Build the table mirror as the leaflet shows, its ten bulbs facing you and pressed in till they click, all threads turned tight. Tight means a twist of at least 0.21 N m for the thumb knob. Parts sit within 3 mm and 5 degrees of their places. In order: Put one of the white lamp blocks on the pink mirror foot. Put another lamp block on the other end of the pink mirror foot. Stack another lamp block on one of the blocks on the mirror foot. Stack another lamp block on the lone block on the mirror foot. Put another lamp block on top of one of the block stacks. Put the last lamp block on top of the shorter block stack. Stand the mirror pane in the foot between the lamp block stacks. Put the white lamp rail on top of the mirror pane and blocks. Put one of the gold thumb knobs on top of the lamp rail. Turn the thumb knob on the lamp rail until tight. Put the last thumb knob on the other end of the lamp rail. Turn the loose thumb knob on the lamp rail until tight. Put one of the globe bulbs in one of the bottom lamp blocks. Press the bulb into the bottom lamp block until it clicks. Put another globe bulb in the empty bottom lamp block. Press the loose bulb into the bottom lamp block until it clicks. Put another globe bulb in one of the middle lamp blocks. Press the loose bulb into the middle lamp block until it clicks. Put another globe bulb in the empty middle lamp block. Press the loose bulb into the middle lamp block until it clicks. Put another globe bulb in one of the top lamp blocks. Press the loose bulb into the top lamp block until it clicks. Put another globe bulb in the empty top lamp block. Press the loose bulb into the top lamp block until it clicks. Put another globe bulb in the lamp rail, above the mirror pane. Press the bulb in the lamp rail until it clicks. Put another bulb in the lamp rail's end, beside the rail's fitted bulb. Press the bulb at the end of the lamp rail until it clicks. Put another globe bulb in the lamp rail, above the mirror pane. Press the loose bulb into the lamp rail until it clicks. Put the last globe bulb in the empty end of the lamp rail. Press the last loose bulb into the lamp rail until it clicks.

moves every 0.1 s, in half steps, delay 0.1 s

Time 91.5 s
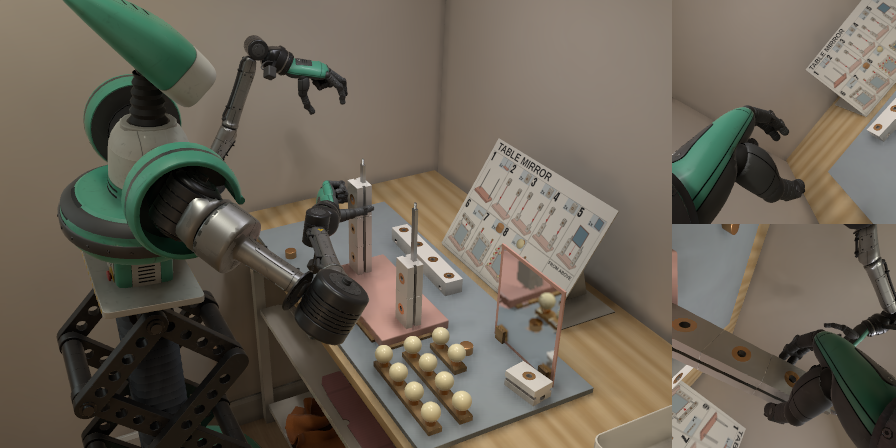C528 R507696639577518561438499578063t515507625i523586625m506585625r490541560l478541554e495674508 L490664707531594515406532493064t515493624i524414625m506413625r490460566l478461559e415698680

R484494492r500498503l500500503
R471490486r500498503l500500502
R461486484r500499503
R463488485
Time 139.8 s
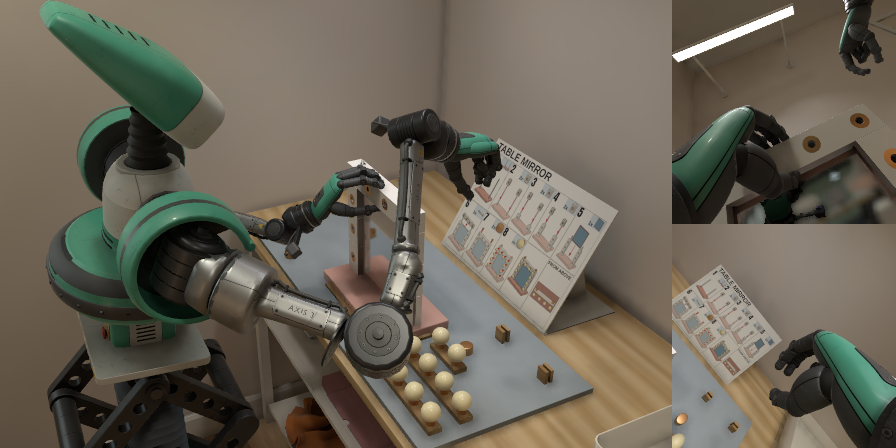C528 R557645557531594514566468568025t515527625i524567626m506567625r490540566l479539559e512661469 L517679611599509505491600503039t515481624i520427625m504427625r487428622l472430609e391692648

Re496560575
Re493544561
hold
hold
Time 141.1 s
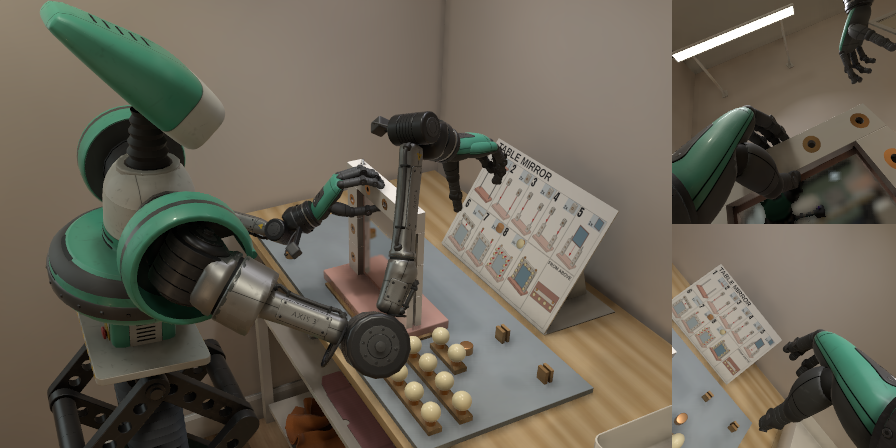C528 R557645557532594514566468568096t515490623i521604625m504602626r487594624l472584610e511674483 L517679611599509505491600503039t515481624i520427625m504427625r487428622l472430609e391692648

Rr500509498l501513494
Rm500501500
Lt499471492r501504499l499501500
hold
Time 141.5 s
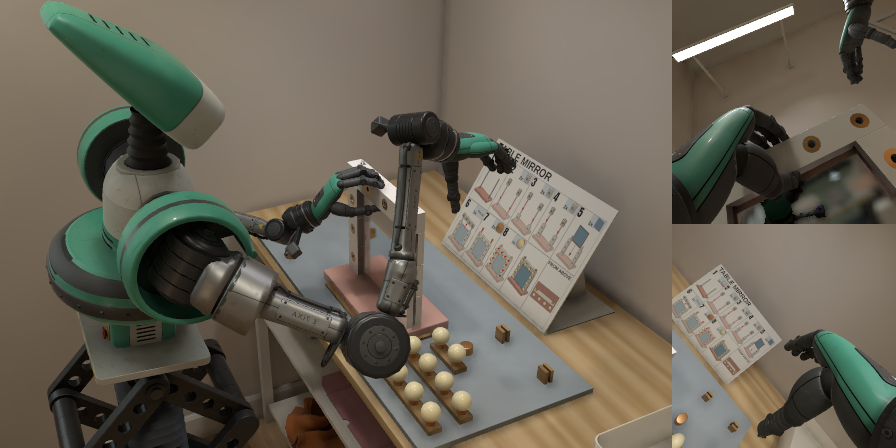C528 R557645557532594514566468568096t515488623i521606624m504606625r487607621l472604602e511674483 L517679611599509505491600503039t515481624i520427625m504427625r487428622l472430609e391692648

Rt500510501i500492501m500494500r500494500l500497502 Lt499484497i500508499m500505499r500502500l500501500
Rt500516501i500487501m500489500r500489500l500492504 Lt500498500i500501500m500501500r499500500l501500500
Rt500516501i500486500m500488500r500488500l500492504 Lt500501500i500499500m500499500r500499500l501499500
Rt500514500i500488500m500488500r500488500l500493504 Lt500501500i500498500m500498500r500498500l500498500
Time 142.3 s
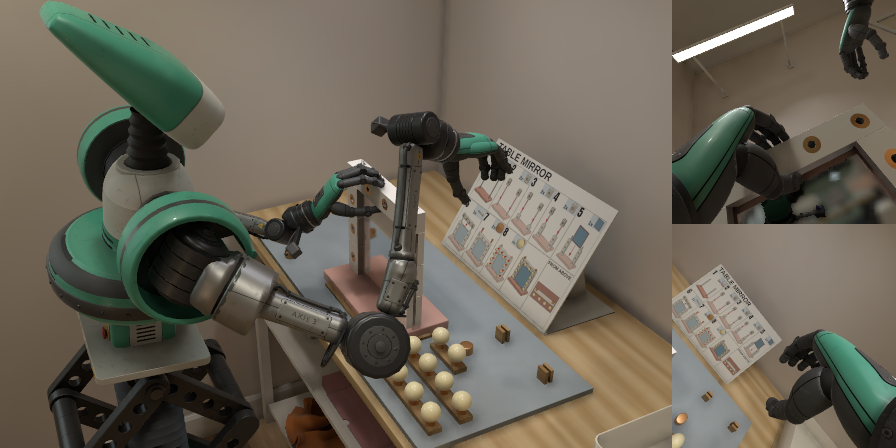C528 R557645557532594514566468568050t515516624i521579625m504583625r488583621l472590609e511674483 L517679612599509505491600503046t515485625i520424626m504424626r487424622l472426609e391692648

Ri500497500m500495500r500495500l500490500 Lt500506500i501493500
Rt501501500i500498500m500499500r500497500 Lt500502500l501496500
Rt501510498i500494499m500497499 Ll500497500
Rt500501500i500499500m500499500
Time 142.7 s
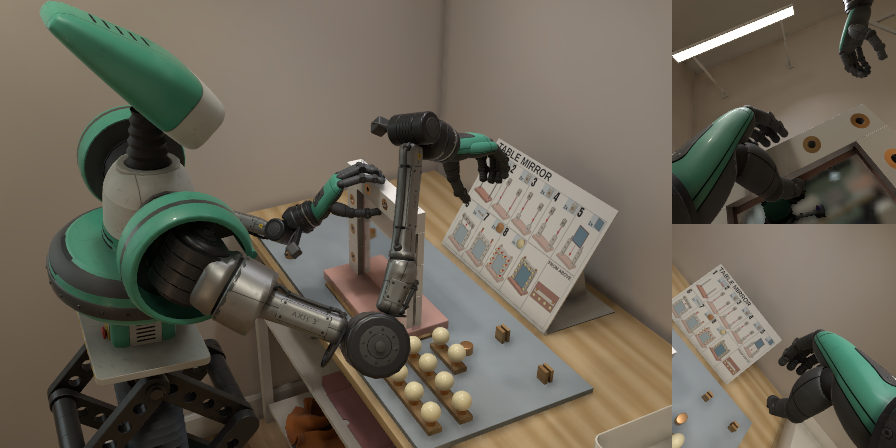C528 R557645557532594514566468568041t515520624i521575625m504577625r488576622l473578609e511674483 L517679612599509505491600503061t515491625i521416626m504415626r487415622l473414609e392692648

R499512502499496502500t501510499i500494500m500496500 L493500497l499499500
R502540505496488505500t500496501i500502500m500499500 L478500490
R504574511492478507500 L458504485500496504500
R505602513489468508500i500504500m500501500 L438512482501486512500
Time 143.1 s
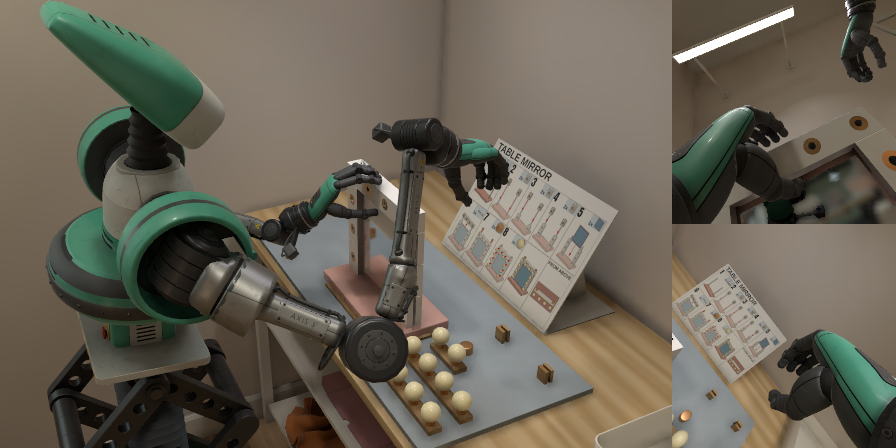C528 R558652558528595513562471573038t515521624i521574625m504575625r488576622l473578609e509677481 L513680610599510506490599503061t515491625i521415626m504415626r487415622l472413609e388691648

R506618516489462510500 L434526491501472521500
R505624518489462510500 L442540506501456531500
R507626519488462512500t500499500 L456548523501444540500e468530460
R509626519488462512500 L464554529502440547500e485540453
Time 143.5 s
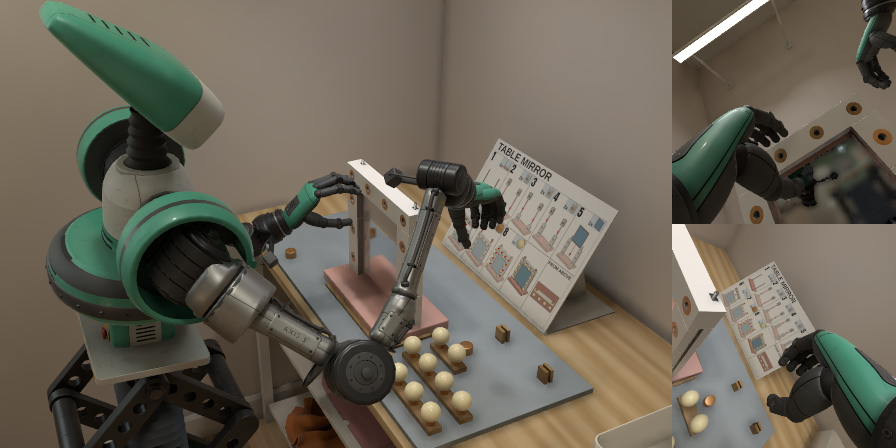C528 R558673561520597512545480587041t515519624i521575625m504575625r488576622l473578609e505683479 L502686611593525527474597499061t515491625i521415626m504415626r487415622l472413609e380692645

R509626519488462512500 L467556533503442550500
R506624520490462511500 L465556537501444554500
R506624520490462511500 L464554543500452557500
R507624519489462510500 L466554548494460564500
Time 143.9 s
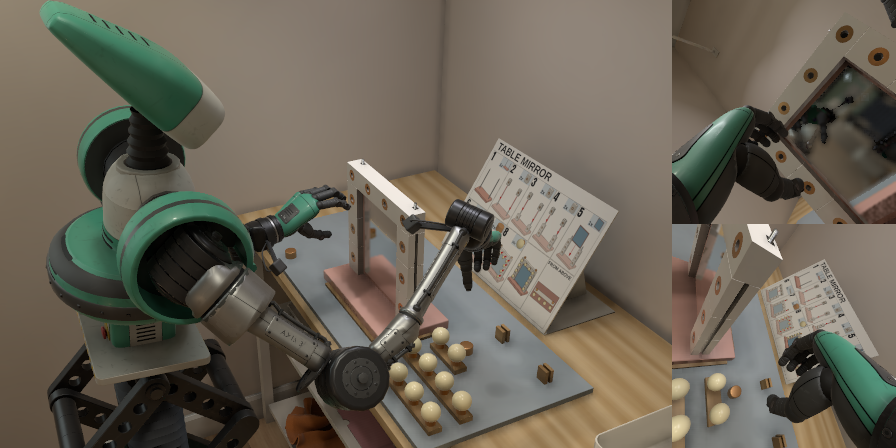C528 R560702565508599507518492598042t515518624i521575625m504575625r488576622l473578609e502688481 L493700620557556560441579482061t515491625i521415626m504415626r487415622l472413609e379702633

R507622519489462510500 L470550554490472568500e524516487
R505618518489466508500 L474546556485482570500e531506506
R505604513493474506500 L476542560482494571500
R501580507495486502500 L478538560476506570500
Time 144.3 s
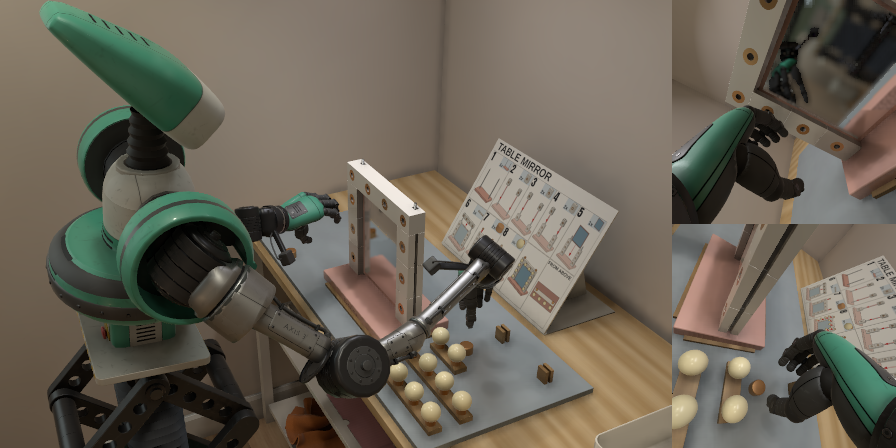C528 R561723568501600501497499600042t515518624i521575625m504575625r488576622l473578609e502689488 L486709630521577560418548468061t515491625i521415626m504415626r487415622l472413609e382704632

R501548503498494499500 L477534562472518569500
R500522500 L476534561468528562500
L473534562468538554500
L468532562467550542500
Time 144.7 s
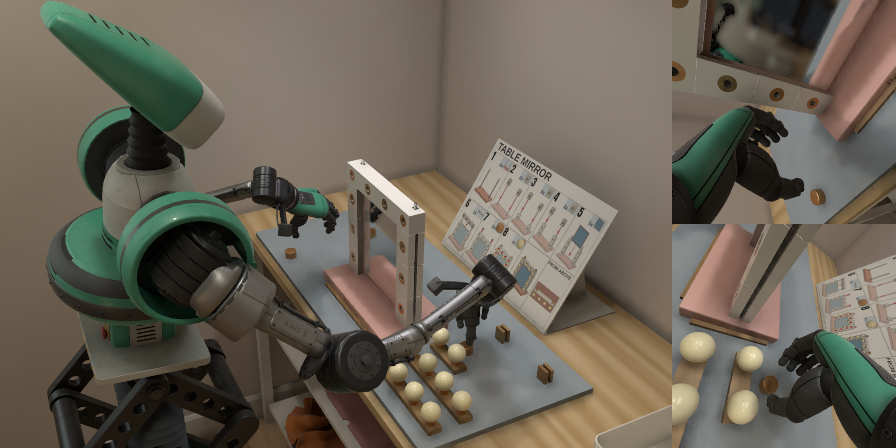C528 R561732569500600500492500600042t515518624i521575625m504575625r488576622l473578609e502690492 L480718643487590542402496480061t515491625i521415626m504415626r487415622l472413609e384697641

L466528559464558529500
L464524554464564516500e441444527
L464522547463566507500e449456514
L465520546465566499500e465470508
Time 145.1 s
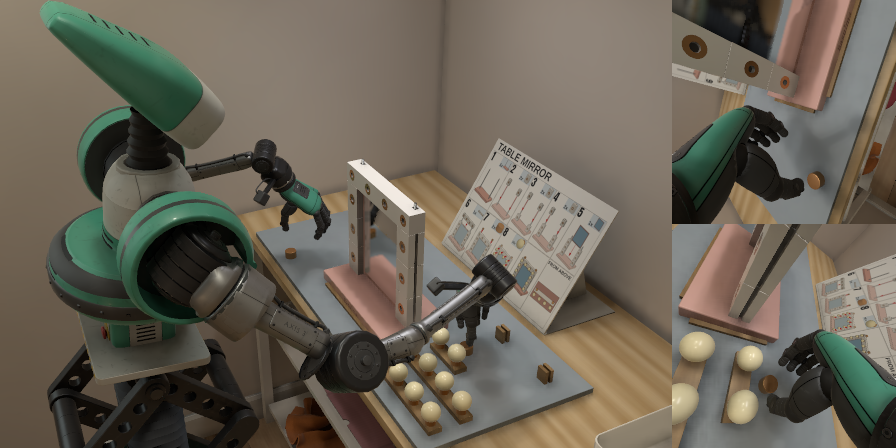C528 R561732569501600500492500600042t515518624i521575625m504575625r488576622l473578609e502690492 L473723654488596526405482525061t515491625i521415626m504415626r487415622l472413609e374686648

L468520545464566496500e488484507
L470526545463566494500e512496508
L475530539468558494500
L484542525479538497500
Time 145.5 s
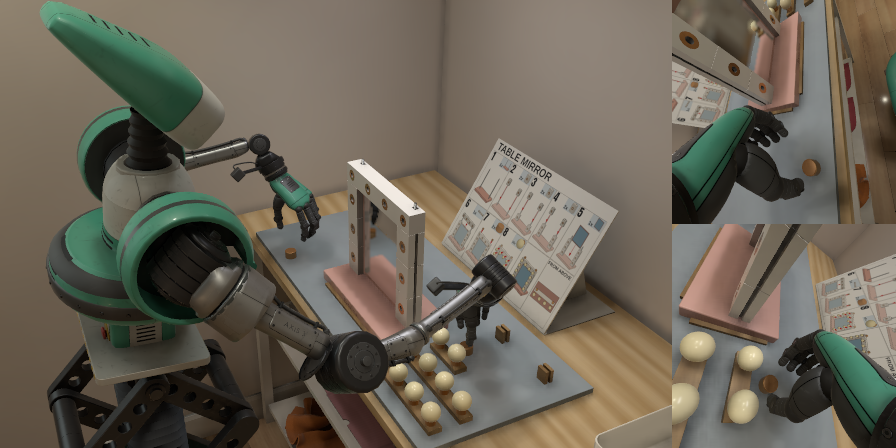C528 R561732569501600500492500600042t515518624i521575625m504575625r488576622l473578609e502689492 L467728662499600505424496565061t515491625i521415626m504415626r487415622l472413609e374684649

L491542509489520499500
L497524501
hold
hold
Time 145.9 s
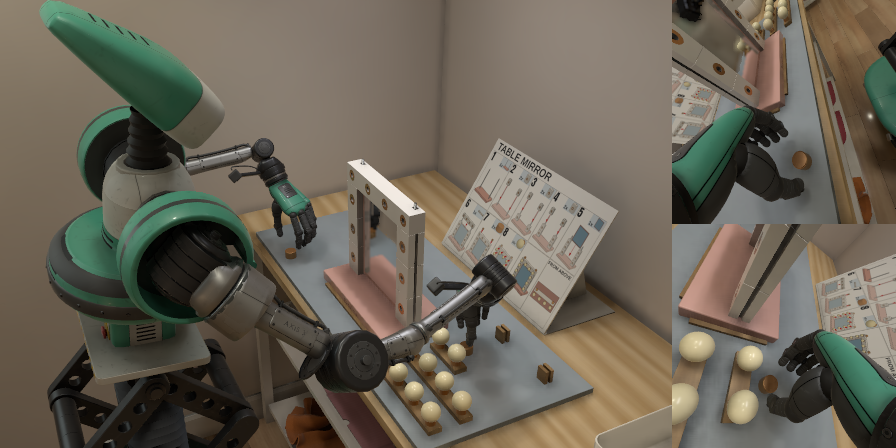C528 R561732569501600500492500600042t515518624i521575625m504575625r488576622l473578609e502689492 L466734663500600500430500572061t515491625i521415626m504415626r487415622l472413609e377686649

R500508500 Lt500499500i500501500m500502500r500502500l500503500
R500518500502500501500 Lt500493500i500507500m500505500r500505500l500505500
R499530502 Lt500491500i500509500m500505500l500505500
R499534502501498503500 Lt500496500i500504500m500505500r500505500l500505500
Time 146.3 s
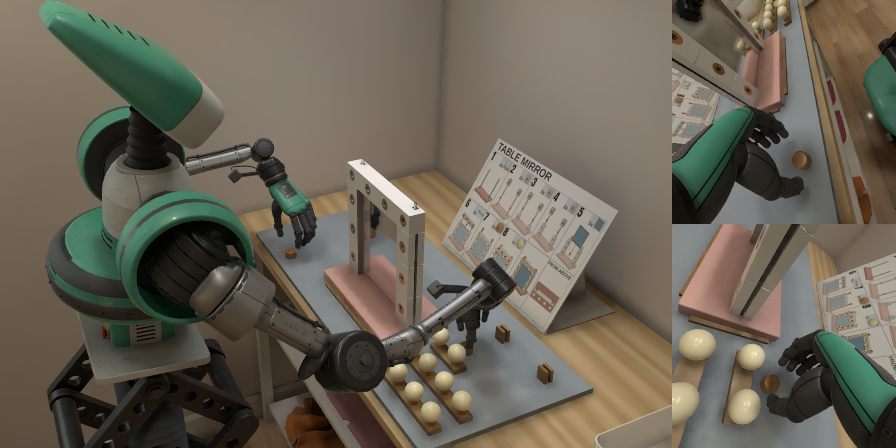C528 R561734569500600500493500600042t515518624i521575625m504575625r488576622l473578609e501690492 L466734663500600500430500571053t515487625i521420626m504419626r487418622l472418609e377686649

R499532502 Lt500497500i500503500m500505500r500505500l500504500
R502524501502498501500 Lt500497499i500503499m500502499
R500514500 Lt501488498i500508499m500503499
Lt500499500i500502500m500501500
